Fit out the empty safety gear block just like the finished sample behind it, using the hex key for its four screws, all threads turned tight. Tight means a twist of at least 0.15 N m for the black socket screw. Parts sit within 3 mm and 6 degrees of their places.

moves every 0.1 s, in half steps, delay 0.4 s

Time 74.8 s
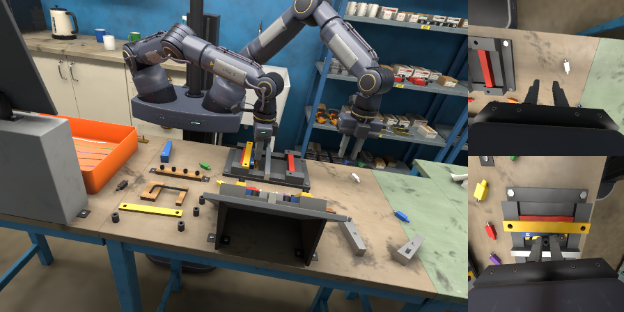C531 R529610437500600500502500600015e460536472 L595597427500600500599500486027e558501486

hold
hold
R498500502500500500510
R498500502500500500506
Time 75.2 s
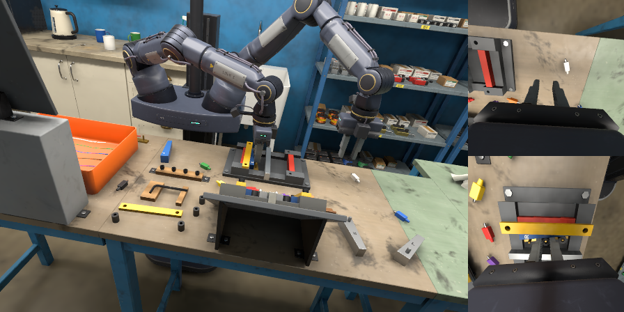C531 R529612437500600500502500600015e461536472 L595597427500600500599500486027e558501486

hold
hold
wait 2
R498492502
R498484502
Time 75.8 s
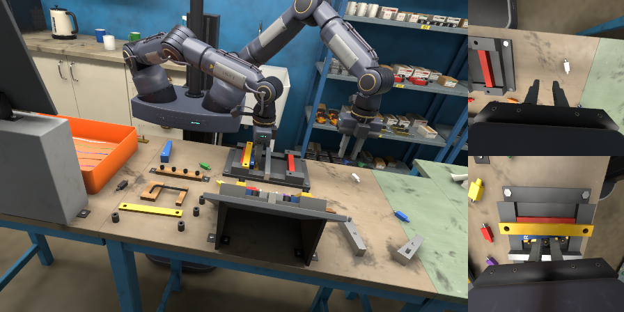C531 R529613437500600500502500600017e461537472 L595597427500600500599500486027e558501486

R498470504e498496500
R498454504
R496452502
R498460502
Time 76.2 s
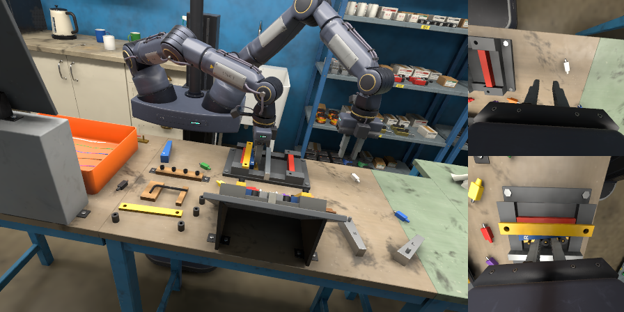C531 R529612436500600500502500600021e461537472 L595597427500600500599500486027e558501486

R498478502
hold
hold
R498498504
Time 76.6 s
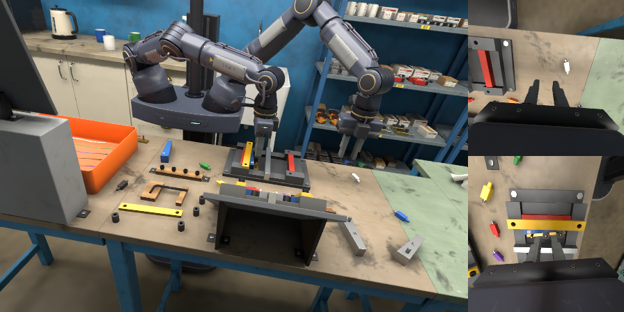C531 R529604436500600500502500600021e460533473 L595597427500600500599500486027e558501486

hold
B500503500
B500511500
B500523500
B500535500
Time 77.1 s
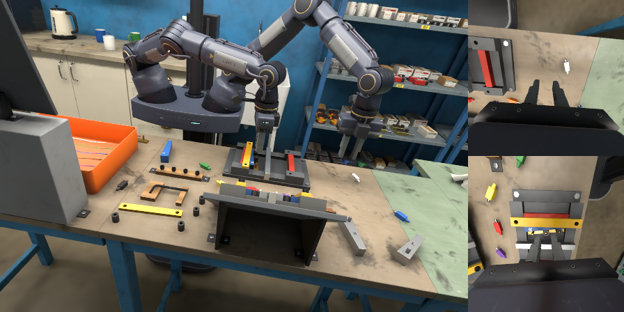C531 R529602437500600500502500600021e460533473 L595597427500600500599500486027e558501486

B500545500
B500553500
B501558499
B501561499
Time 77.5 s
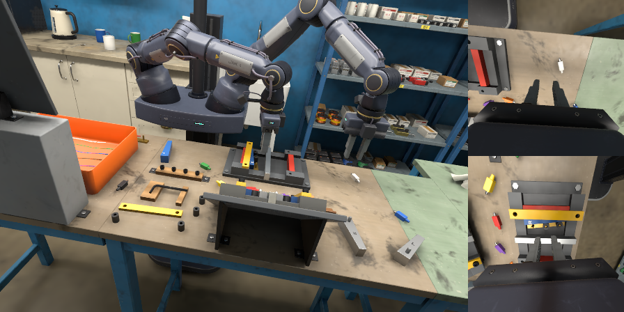C531 R537602435500600500502500600021e469533472 L604597426500600500599500486027e567502485

B500561500
B500557500
B500553500
B500543500
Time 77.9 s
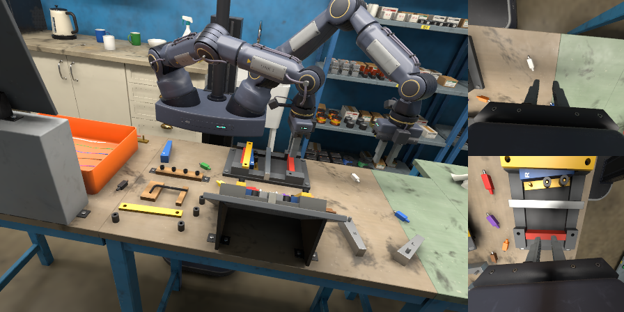C531 R562602432500600500502500600021e493533469 L628597422500600500599500485027e591502481

B500535500
B500523500
B501512500
B504509500
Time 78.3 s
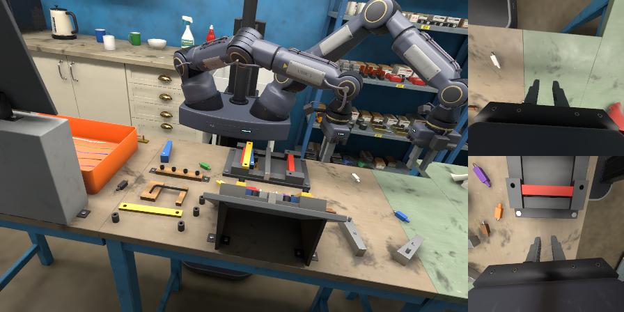C531 R584602429500600500502500600021e514532465 L651597419500600500599500485027e613501478

B509519500
B516533499
B520541499
B520540500
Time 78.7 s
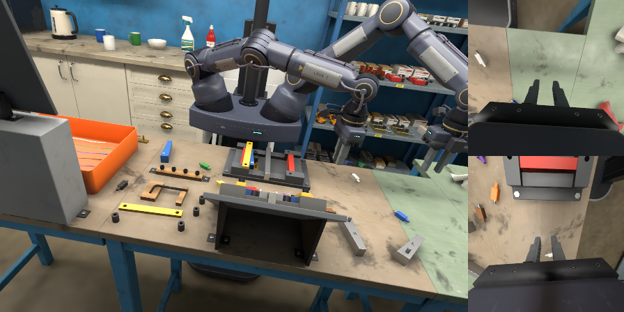C531 R590601427500600500502500600021e521532464 L657596418500600500599500485027e620501477

B515531500
B508516500
hold
hold
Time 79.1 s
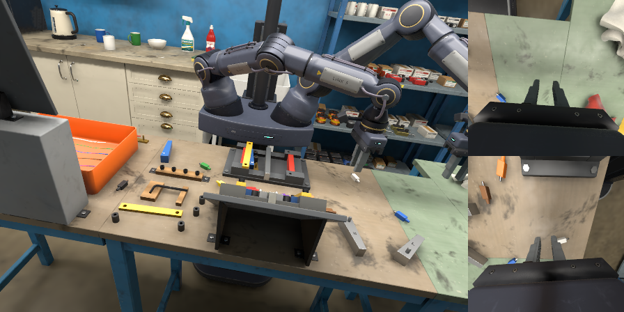C531 R604602418500600500503500600021e533533457 L671597409500600500599500485027e630502469

hold
hold
hold
hold
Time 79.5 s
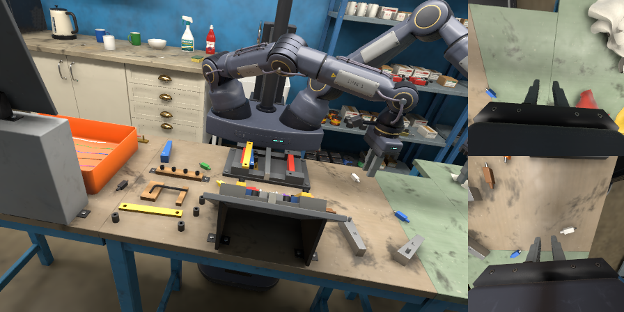C531 R608601415500600500502500600021e539532451 L675596406500600500599500485027e638501465

hold
R480498500500502500508 L482498496500508500540
R460500498500506500500 L460500484500518500540
R426498495500510500500 L428500470500530500540
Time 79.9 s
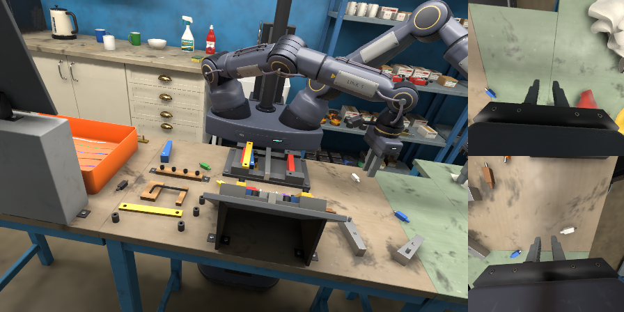C531 R609602415500600500502500600021e540533452 L676597405500600500599500485027e638502464

R396498491500514500500 L400500461500542500540
R376496489500516500500 L382500453498552500540
R372498489500518500500 L378500451498554500540
R372498489500518500500 L378500449500554500531
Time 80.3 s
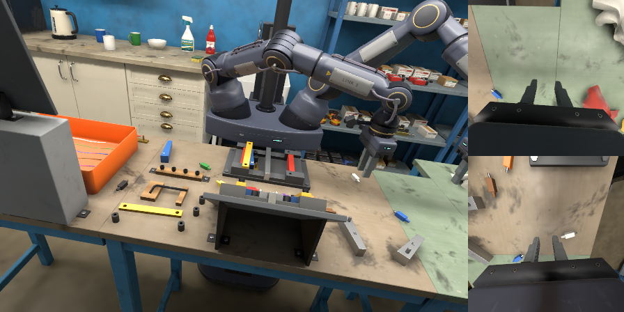C531 R601602414500600500506500600029e532527449 L668597402500600501596501473051e636501463

R370498489500518500500e398464499 L376502449500554500500
R372498489500518500500 L378502451500554500500
R370498489502518500500 L376500451500554500500
R370498489502518500500 L376500449498554500500
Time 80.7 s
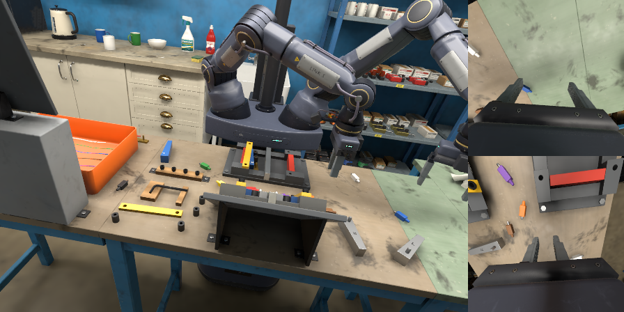C531 R574602411500600499519501598029e509514446 L642597391500600500578500438108e630500458

R368500489500518502500 L376502449498554500500
R372498489500518502500 L378502451500554500500
R370498487500518500500 L378502451500554500500
R368500487500518500500 L390504455498548500500
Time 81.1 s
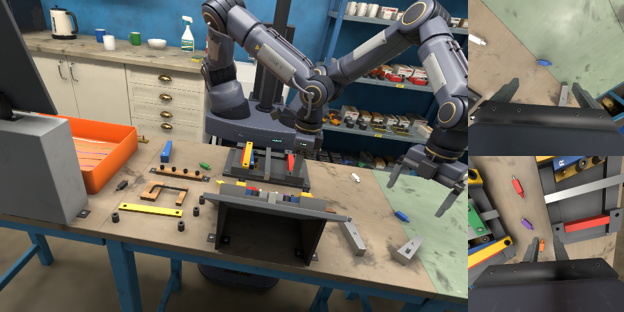C531 R550602408501600500531500595029e493509448 L619598381500600501552500414110e626502451

R370500489500518500500e428494526 L408510463498540502500
R372498489500518500500e432498528 L440518476498526502500
R372498489500518500500e440500528 L472522490500512500500
R374498489500518502500e446502526 L492520498
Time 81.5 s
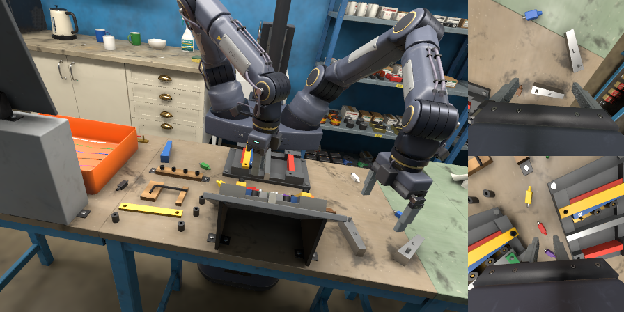C531 R519602405500600499545500589029e472504455 L591599368500600500510500401110e614510437

R370498487500518502500 L498514502
R370500487500518500500
R370500489500518500500
R372500489500518500500
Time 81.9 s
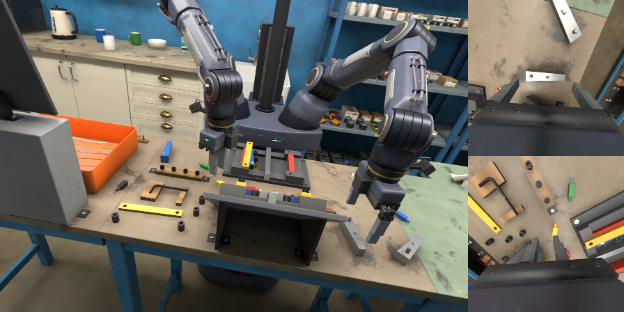C531 R494602402501600499555500583029e461503460 L582603365500600500498500400110e610514433

R378498485500518500500
R392498467500518502500
R412498445500518502500
R443498416500518502500
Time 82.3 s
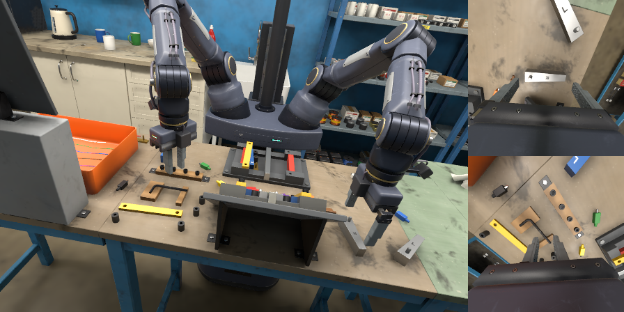C531 R466602399500600500566500575029e451504466 L582604365500600500498500400110e610515432

R467498394500518500500
R483502392498516500500
R489508412498512502500
R496516446498508502500
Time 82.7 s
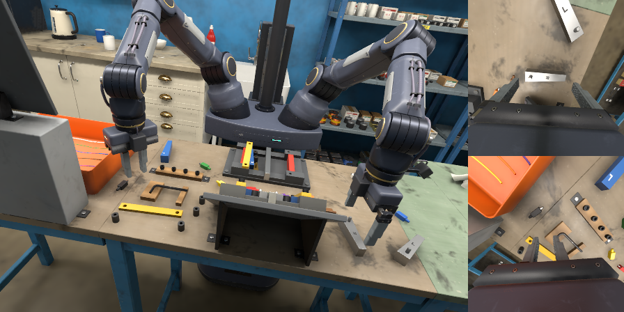C531 R444602387500600500577500564029e446514460 L582604365500600500498500400110e610515432

R502522474
R502518494
R502512500
hold
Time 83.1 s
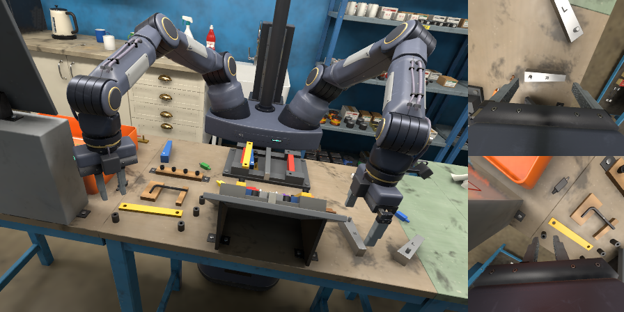C531 R441603369500600500582500557029e451528447 L582604365500600500498500400110e610515432

R500502502
hold
hold
hold
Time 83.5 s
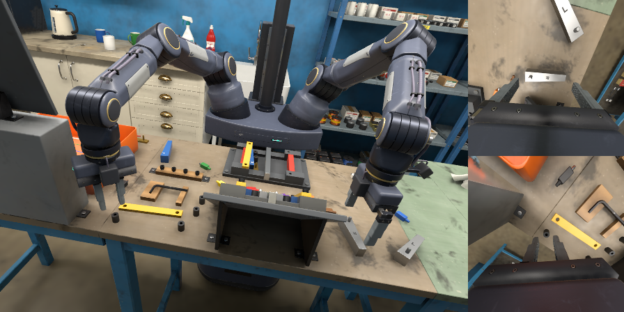C531 R441607367500600499582500557029e452533444 L582604365500600500498500400110e610515432

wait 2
R504498502 L502500502
L504500502
R504498504
R502498504
L500498502
R500500502
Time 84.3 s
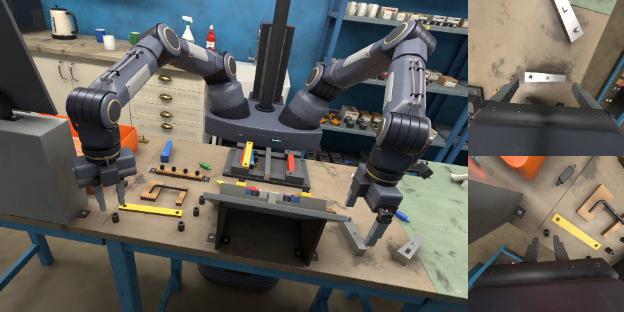C531 R441607367500600499582500557029e452533444 L582605365500600500498500400110e610515432

R502510502
R504522500
R504534500
R502538502500502500500
R500534504
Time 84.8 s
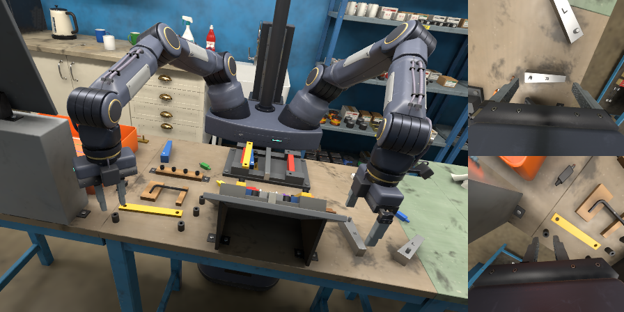C531 R441607367500600499582500557029e452533444 L582605365500600500498500400110e610515432

R500522502500500500500
R502512504
hold
R500498502
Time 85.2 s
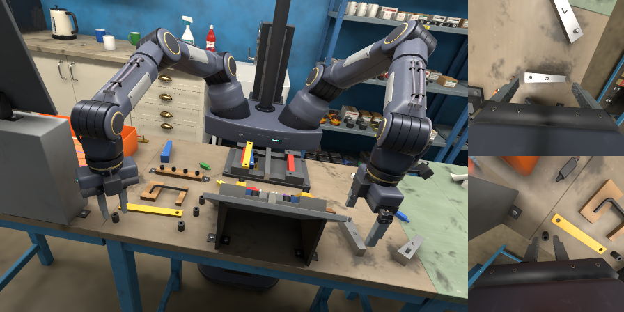C531 R442614367500600500583500556029e452536443 L582605365500600500498500400110e610515432

R500498502500500500472
hold
hold
hold
